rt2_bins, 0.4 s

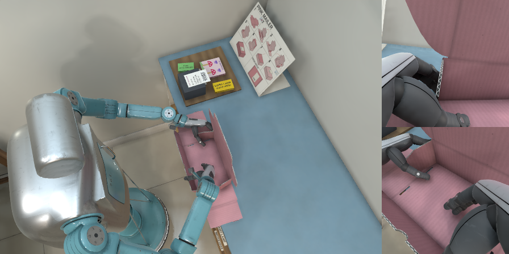R 437 -36 64, -48 48 -74, 88 32 -36, 93, tips 11 -6 123, 21 100 126, 2 104 125. L 549 101 18, 21 -82 -54, -96 -8 -26, 53, tips 21 -20 126, 21 -90 127, 4 -86 125. Base. Camera 329 -441 1354, 11 43 -90, 94 -33 -4

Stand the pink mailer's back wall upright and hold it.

0 117 107 166 164 118 103 9 132 125 129 128 128 128 129 127 128 128 128 128 128 128 128 131 126 123 127 129 134 126 128 137 128 128 128 128
